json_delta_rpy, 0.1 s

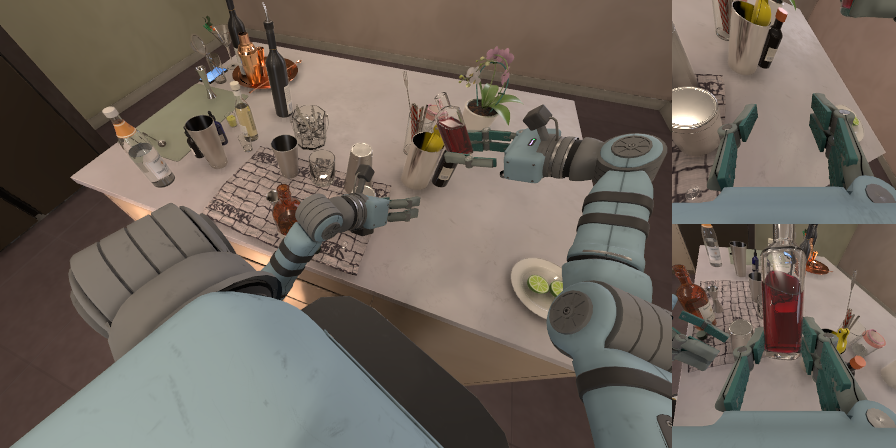R 550 143 1212, 5 90 -43, 98 3 18, 42. L 430 189 1106, 86 -19 -48, 5 -90 43, 65. Camera 73 48 1555, 41 38 -83, 68 -74 0

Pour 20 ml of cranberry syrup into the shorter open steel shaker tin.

{"right": {"grip": 0.18}, "left": {"position": {"x": 5.8, "y": 2.3, "z": 16.8}, "rotation": {"roll": -0.5, "pitch": -3.9, "yaw": -0.5}}}
